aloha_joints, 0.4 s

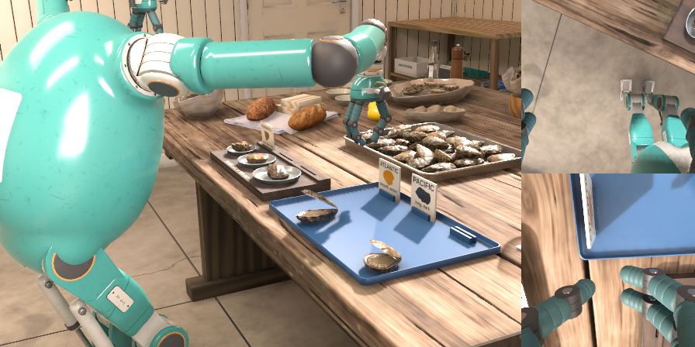R joints 78 83 -48 95 -87 93 51, 508 -384 136, -1 2 -100, -94 34 2, 22, tips 0 -20 145, 12 19 146, -12 19 146. L joints 120 96 -60 123 -57 106 -29, 355 280 330, 0 0 -100, 0 -100 0, 126, tips 0 75 145, 12 -74 147, -12 -74 147. Torso joints 412. Base. Camera -635 -1291 531, 63 71 -31, 74 -67 -4
[2.089, 1.678, -1.054, 2.152, -1.002, 1.842, -0.504, 1.00, 0.000, 0.075, 0.145, 0.012, -0.074, 0.147, -0.012, -0.074, 0.147, 1.357, 1.457, -0.843, 1.658, -1.525, 1.617, 0.890, 0.17, 0.000, -0.020, 0.145, 0.012, 0.019, 0.146, -0.012, 0.019, 0.146, 0.412, 0.000, 0.000, 0.000]

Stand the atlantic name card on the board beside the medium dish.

[2.089, 1.678, -1.054, 2.151, -1.002, 1.842, -0.504, 1.00, 0.000, 0.075, 0.145, 0.012, -0.074, 0.147, -0.012, -0.074, 0.147, 1.248, 1.562, -0.830, 1.565, -1.495, 1.535, 0.688, 0.17, 0.000, -0.020, 0.145, 0.012, 0.019, 0.146, -0.012, 0.019, 0.146, 0.412, 0.000, 0.000, 0.000]
